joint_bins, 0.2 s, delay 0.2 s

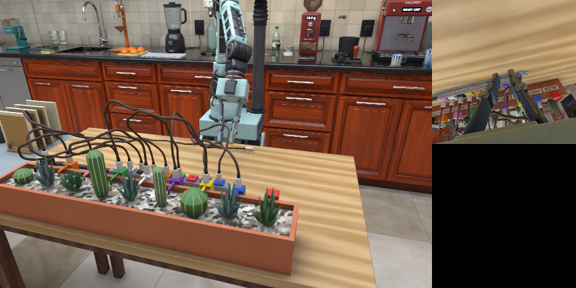R joints -52 1 -29 121 -26 29 43, 513 135 107, 55 -1 -83, 1 100 -1, 23. Torso joints 184. Base. Camera 1402 372 508, -87 -27 -42, -28 96 -2

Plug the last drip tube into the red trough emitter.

128 127 129 129 127 128 129 42 128 128 128 128
